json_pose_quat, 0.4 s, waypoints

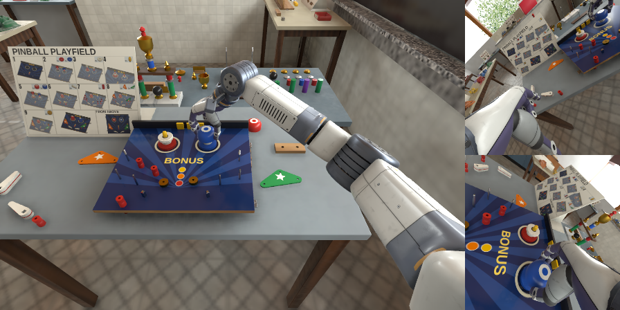R 689 -61 893, 1 -1 -100, 68 74 0, 50, tips 15 13 124, 24 79 125, 6 79 125, -10 43 56, -22 42 51. L 377 442 1006, 0 0 -100, -99 10 0, 72, tips 15 13 123, 15 -106 124, 6 -43 75, -10 -40 66, -22 -39 59. Base. Head -13 44. Camera 130 -18 1334, 70 -16 -70, -22 -98 0
{"right": {"position": [0.689, -0.061, 0.893], "rotation": [0.005, 0.363, 0.932, -0.001], "gripper": 0.050, "thumb": [0.015, 0.013, 0.124], "index": [0.024, 0.079, 0.125], "middle": [0.006, 0.079, 0.125], "ring": [-0.010, 0.043, 0.056], "little": [-0.022, 0.042, 0.051]}, "left": {"position": [0.377, 0.442, 1.006], "rotation": [0.000, 0.670, -0.742, 0.000], "gripper": 0.072, "thumb": [0.015, 0.013, 0.123], "index": [0.015, -0.106, 0.124], "middle": [0.006, -0.043, 0.075], "ring": [-0.010, -0.040, 0.066], "little": [-0.022, -0.039, 0.059]}, "base": [0.000, 0.000, 0.000], "head": [-0.221, 0.769]}

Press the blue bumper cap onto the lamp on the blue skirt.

{"right": {"position": [0.689, -0.061, 0.883], "gripper": 0.036, "thumb": [0.017, 0.043, 0.118], "index": [0.022, 0.063, 0.122], "middle": [0.006, 0.063, 0.121]}, "left": {"little": [-0.021, -0.039, 0.060]}}
